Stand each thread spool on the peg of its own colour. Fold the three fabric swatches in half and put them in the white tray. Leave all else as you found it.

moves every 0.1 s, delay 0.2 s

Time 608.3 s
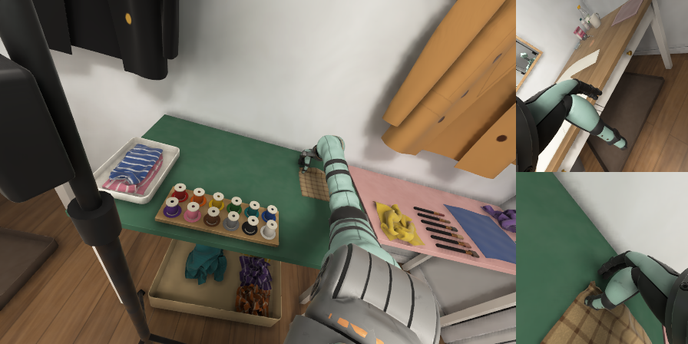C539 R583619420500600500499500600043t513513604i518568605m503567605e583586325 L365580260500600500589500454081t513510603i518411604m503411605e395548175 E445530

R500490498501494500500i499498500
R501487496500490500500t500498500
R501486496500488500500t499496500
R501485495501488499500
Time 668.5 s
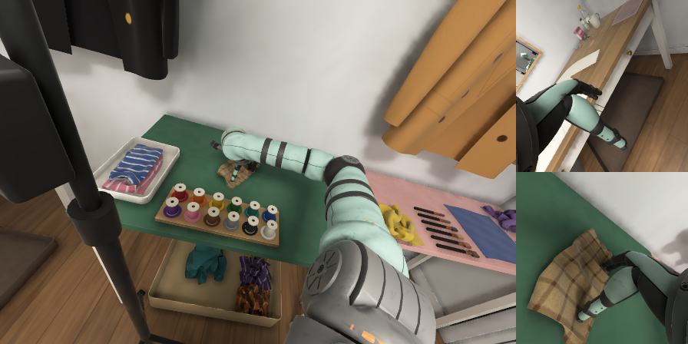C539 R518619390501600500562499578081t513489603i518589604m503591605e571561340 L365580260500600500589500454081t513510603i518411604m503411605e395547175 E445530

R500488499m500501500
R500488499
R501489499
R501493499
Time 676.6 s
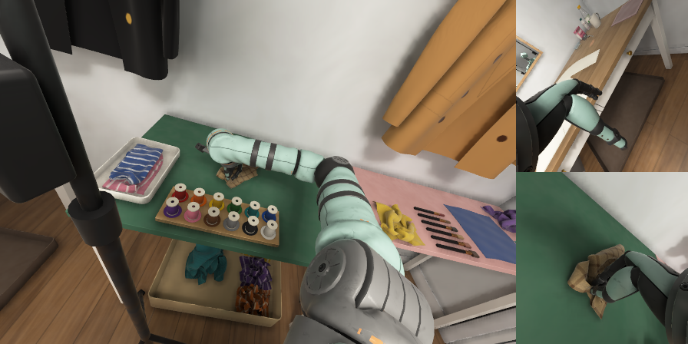C539 R508618383499600499557501582000t513528604i518538604m503539603e566564341 L365580260500600500589500454081t513510603i518411604m503411605e395547175 E445530

R502497500m501492496
R502495500t503528488m501492496
R502492501
R502491501
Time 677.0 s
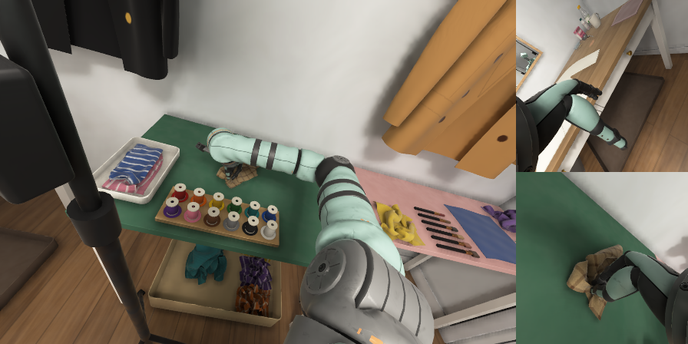C539 R509618383499600499557501582000t513529604i518538604m504538604e567563341 L365580260500600500589500454081t513510603i518411604m503411605e395547175 E445530

R502490501m500491495
R502490502
R502490502
R502491501t503528487
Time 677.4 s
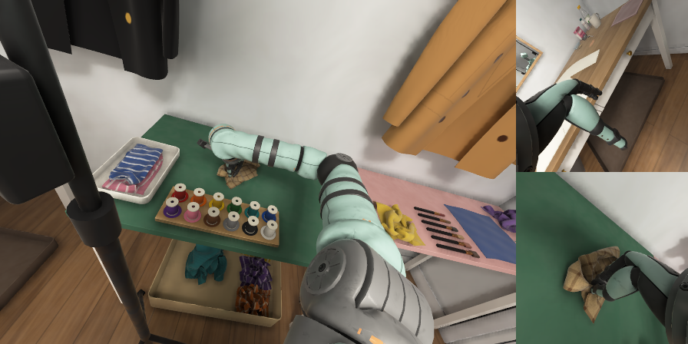C539 R509615384499600499557501582000t513529604i518538604m504538605e567561341 L365580260500600500589500454081t513510603i518411604m503411605e395547175 E445530

R502491501
R502492501
hold
hold
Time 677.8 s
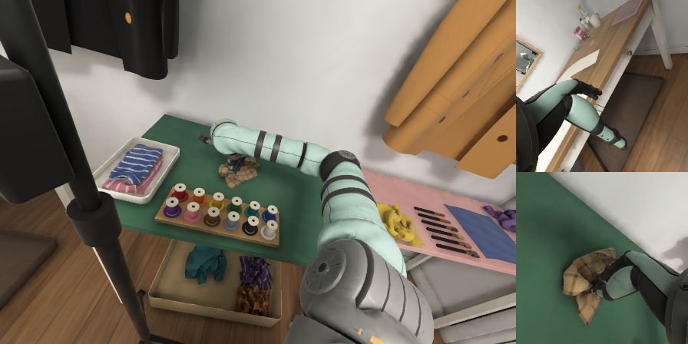C539 R510611385499600499557501582000t513529604i518538604m504538605e568559341 L365580260500600500589500454081t513510603i518411604m503411605e395547175 E445530

hold
R501500498
R500501498
R500503497
R500505497
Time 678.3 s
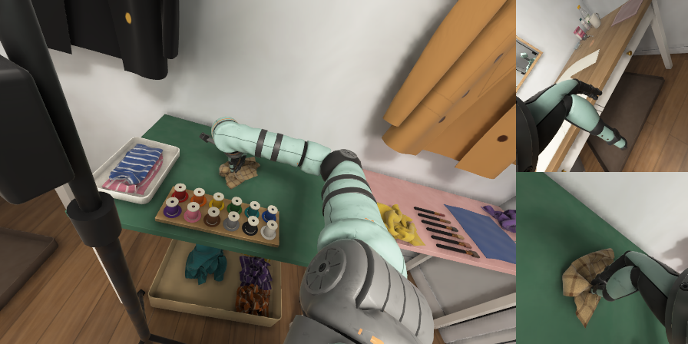C539 R510611385499600499557501582000t513529604i518538604m504538605e568559341 L365580260500600500589500454081t513510603i518411604m503411605e395547175 E445530

R500506497
R500506497
R500506497
R500506497
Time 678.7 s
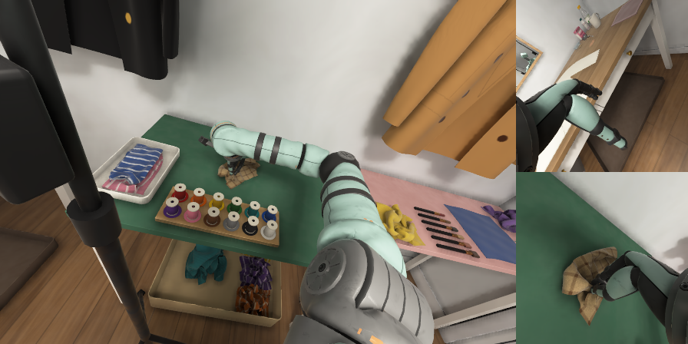C539 R510614384500600499557501582000t513529604i518538604m504538605e568560341 L365580260500600500589500454081t513510603i518411604m503411605e395547175 E445530

R500505497
R500503498
hold
R500500499
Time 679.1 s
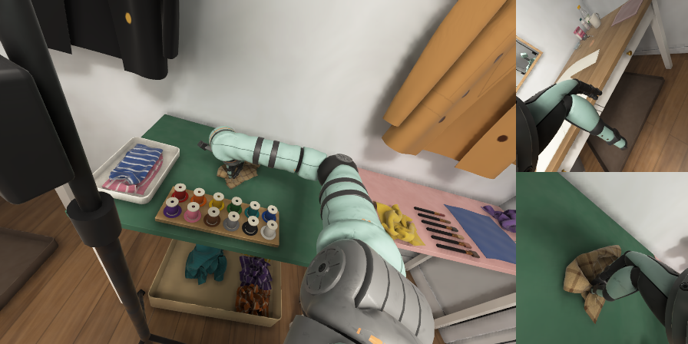C539 R510617384499600499557501582000t513529604i518538604m504538605e567562341 L365580259500600500589500454081t513510603i518411604m503411605e395547175 E445530

hold
hold
hold
hold
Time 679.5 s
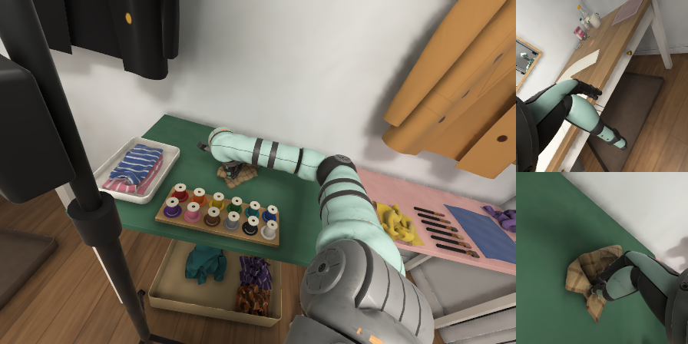C539 R509617384499600499557501582000t513529604i518538604m504537605e567562341 L365580260500600500589500454081t513510603i518411604m503411605e395547175 E445530

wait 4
R502499500t503524490i497487493m500495497
R502499501t501504499i500508502m499513502
R503500501t500481501i502529503m500530502
R503499501t500472500i501533502m500536501
R502498502t500470500i499528500m501526500
R502498502t500483499i497523496m501516498
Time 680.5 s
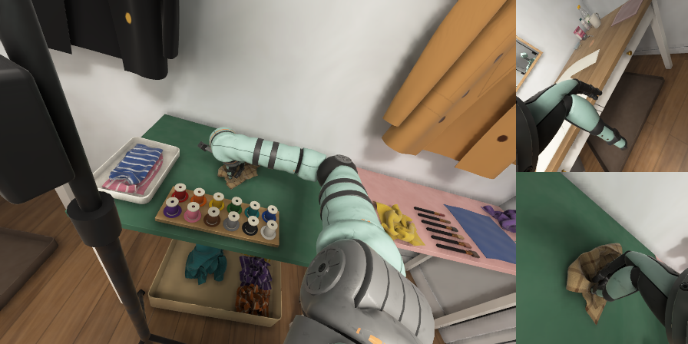C539 R510618384499600499557501582029t513518605i520559608m503561607e568562341 L365580260500600500589500454081t513510603i518411604m503411605e395547175 E445530

R502498502t500494499i498510497
R503498501i499504499
R503499501
R502499501i500498501
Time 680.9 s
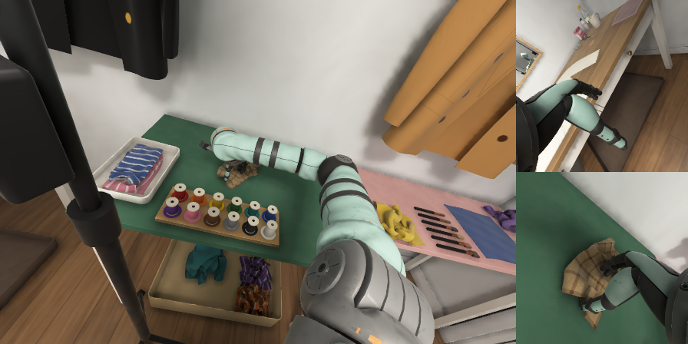C539 R511618385499600499557501582063t513502604i517578604m503576605e568562341 L365580260500600500589500454081t513510603i518411604m503411605e395547175 E445530

R502500501
R502500501
R502500501
R502500502
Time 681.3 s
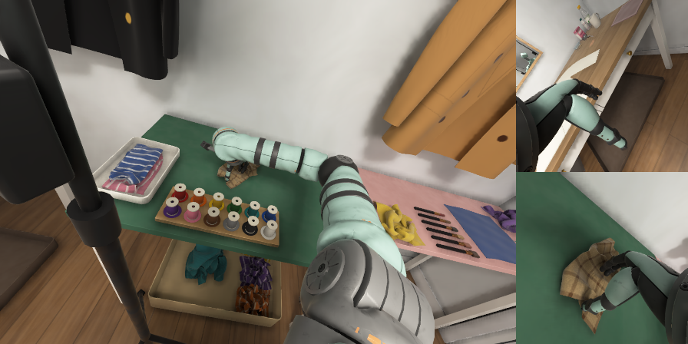C539 R512618387500600499557501582062t513502604i517576605m504576605e568562340 L365580259500600500589500454081t513510603i518411604m503411605e395547175 E445530

R502500502i501501500m500501501
R503500502
R503500502
R503500502i501502499
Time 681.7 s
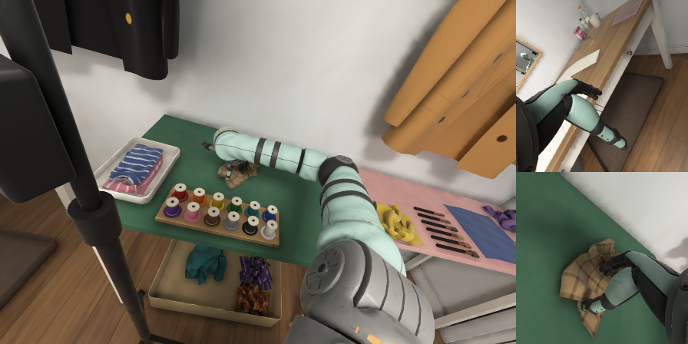C539 R512618388500600499557501582061t513502604i517575606m504575605e568562341 L365580260500600500589500454081t513510603i518411604m503411605e395547175 E445530

R503500502m499504500
R502500502i500502499
R502500502i500502500m499505501
R503500502i499501500m500505501
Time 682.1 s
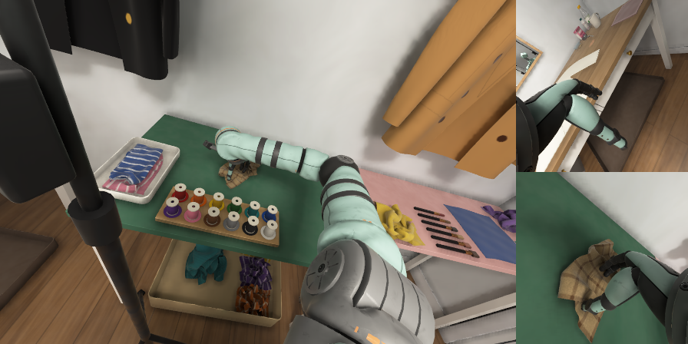C539 R513618389500600499557501582061t513502604i518576605m503574605e568562341 L365580260500600500589500454081t513510603i518411604m503411605e395547175 E445530

R502500502
Ri500499501m500505501
R501500500
hold
